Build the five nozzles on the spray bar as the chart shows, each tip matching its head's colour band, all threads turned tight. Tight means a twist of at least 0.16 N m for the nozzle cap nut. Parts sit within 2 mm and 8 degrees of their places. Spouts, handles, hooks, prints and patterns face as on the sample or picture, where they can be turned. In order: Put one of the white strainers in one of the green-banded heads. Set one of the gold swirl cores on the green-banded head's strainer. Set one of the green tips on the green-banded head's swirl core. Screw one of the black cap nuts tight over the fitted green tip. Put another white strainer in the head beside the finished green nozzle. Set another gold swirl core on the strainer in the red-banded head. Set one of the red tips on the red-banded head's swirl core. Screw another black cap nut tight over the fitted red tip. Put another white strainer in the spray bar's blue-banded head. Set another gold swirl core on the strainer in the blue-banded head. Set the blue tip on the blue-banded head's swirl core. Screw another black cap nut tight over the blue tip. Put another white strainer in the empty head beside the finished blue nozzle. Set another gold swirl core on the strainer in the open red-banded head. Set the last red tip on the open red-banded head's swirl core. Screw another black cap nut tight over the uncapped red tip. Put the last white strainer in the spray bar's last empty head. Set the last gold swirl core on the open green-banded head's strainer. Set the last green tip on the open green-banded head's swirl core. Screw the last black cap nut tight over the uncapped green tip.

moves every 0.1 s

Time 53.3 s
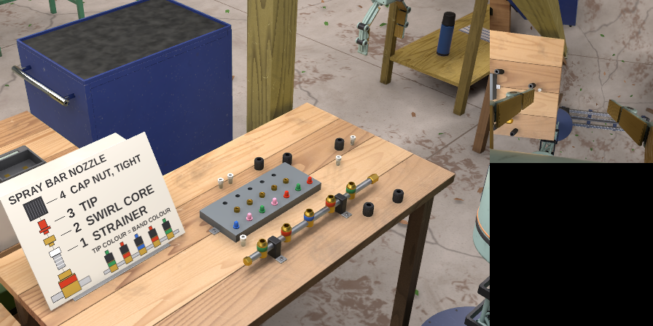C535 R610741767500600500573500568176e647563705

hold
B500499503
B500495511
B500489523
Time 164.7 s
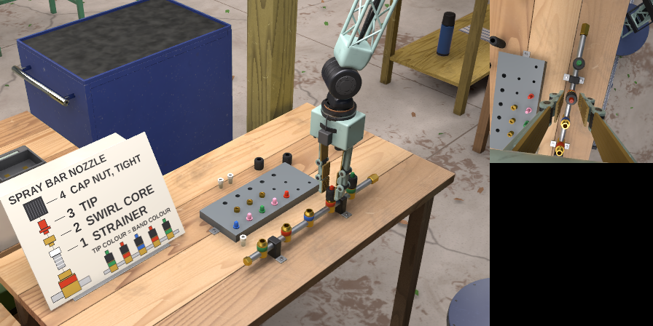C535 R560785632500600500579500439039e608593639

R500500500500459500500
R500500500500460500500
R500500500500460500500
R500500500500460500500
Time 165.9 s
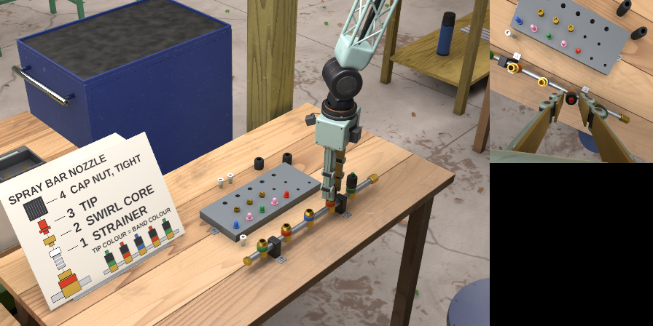C535 R560785632500600500540500592039e608593639

R500500500500460500500
R500500500500460500500
R500500500500460500500
R500500500500460500500
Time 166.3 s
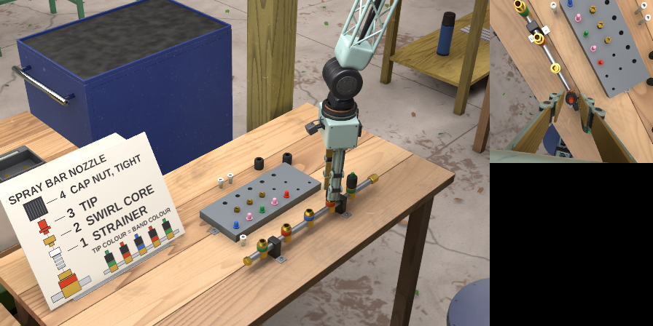C535 R560785632500600500480500598039e608593639

R500500500500460500500
R500500500500460500500
R500500500500460500500
R500500500500460500500
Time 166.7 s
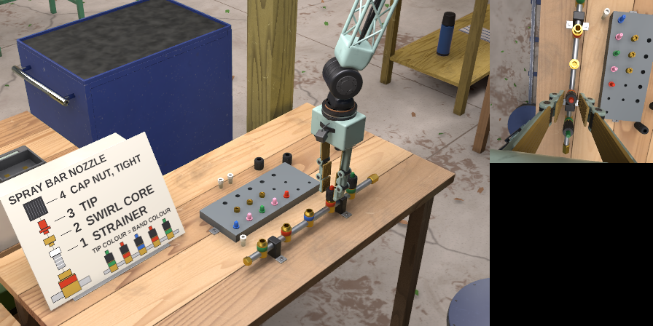C535 R560785632500600500428500570039e608593639

R500500500500460500500
R500500500500460500500
R500500500500459500500
R500500500500460500500
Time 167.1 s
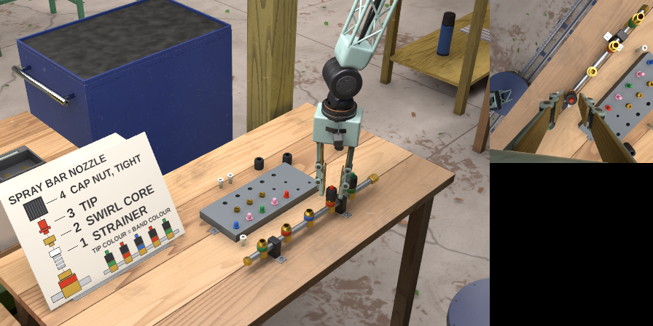C535 R560785632500600500401500516039e608593640

R500500500500461500500
R500500500500464500500
R500500500500472500500
R500500500500485500500
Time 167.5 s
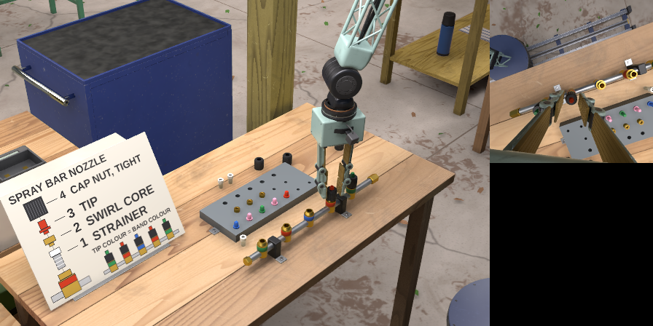C535 R560785632500600500405500469039e608593640

hold
hold
R500500500500501500481
hold
hold
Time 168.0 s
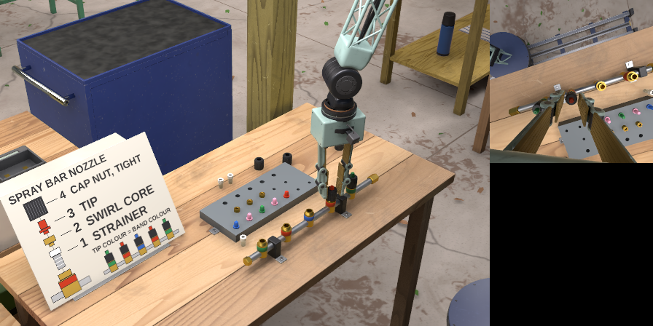C535 R560785632500600500405500469032e608593640

hold
hold
hold
R500500500500506500500
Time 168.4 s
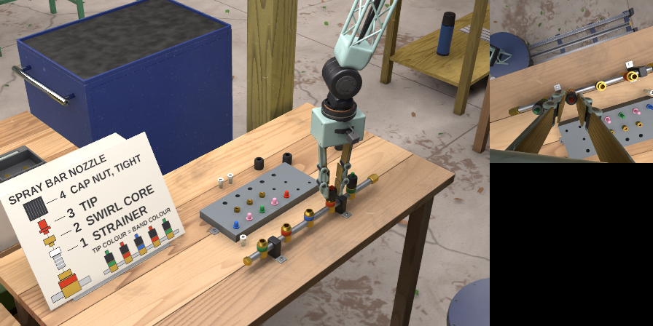C535 R560785632500600500405500469029e608593640

R500500500500520500500
R500500500500533500500
R500500500500539500500
R500500500500540500500
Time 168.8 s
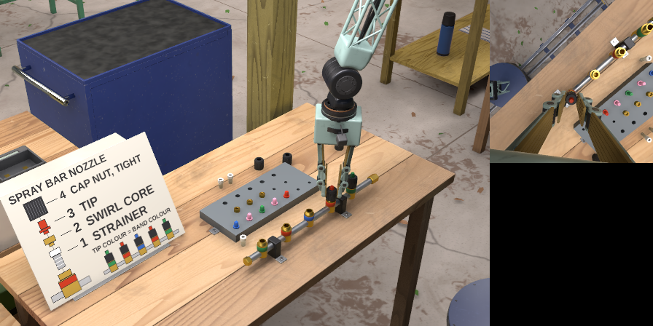C535 R560785632500600500402500518029e608593640

R500500500500540500500
R500500500500540500500
R500500500500541500500
R500500500500541500500
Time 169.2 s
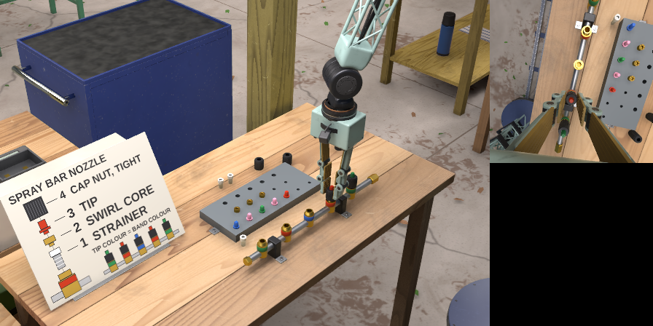C535 R560785632500600500435500576029e608593640

R500500500500540500500
R500500500500540500500
R500500500500540500500
R500500500500540500500
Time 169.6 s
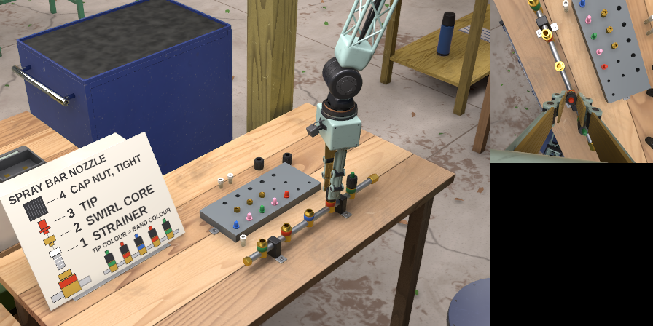C535 R560785632500600500482500598029e608593640

R500500500500541500500
R500500500500540500500
R500500500500540500500
R500500500500540500500
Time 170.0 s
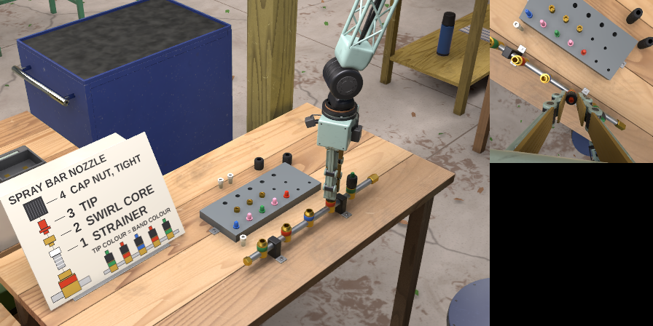C535 R560785632500600500541500591029e608593639

R500500500500540500500
R500500500500541500500
R500500500500541499500
R500500500500540499500
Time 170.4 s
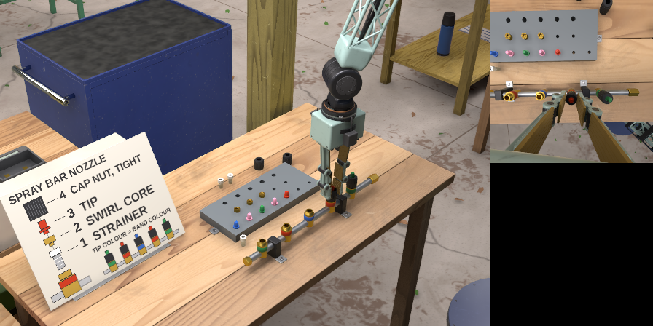C535 R560785632500600500586500551029e608593639

R500500500500540500500
R500500500501540500500
R500500500500541500500
R500500500500540500500
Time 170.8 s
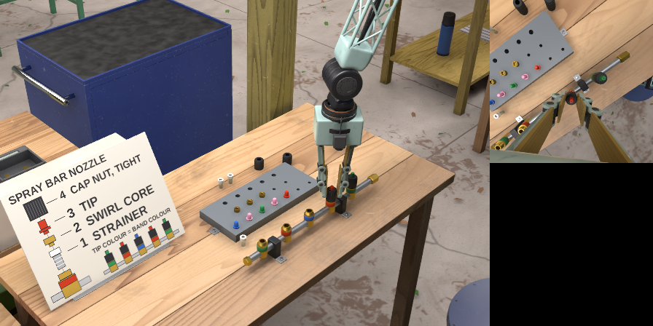C535 R560785632500600500600500493029e608593639

R500500500500540500500
R500500500500541500500
R500500500500541500500
R500500500500540500500
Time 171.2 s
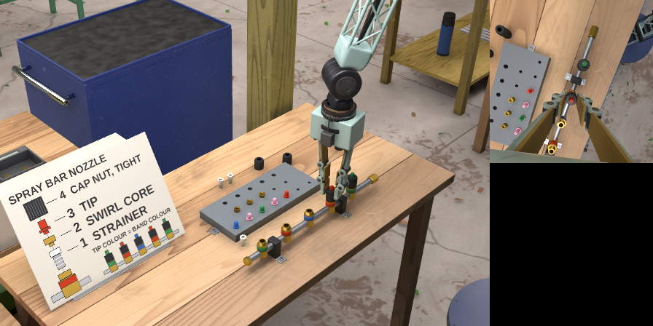C535 R560785632500600500578500438029e608593639

R500500500500540500500
R500500500499538500500
R500500500500535500500
R500500500500523500500
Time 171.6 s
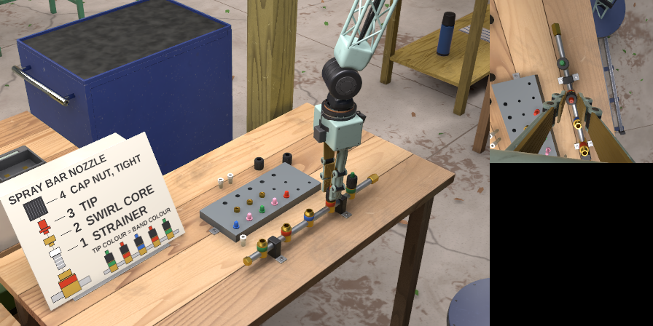C535 R560785632500600500535500406029e608593639

R500500500500510500500
hold
hold
R500500500500499500510
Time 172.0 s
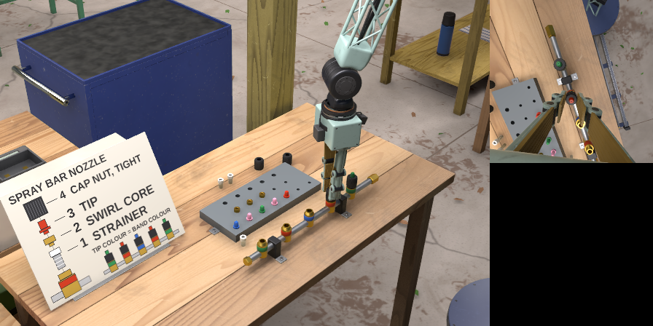C535 R560785632500600500531500405029e608593640

hold
hold
hold
hold
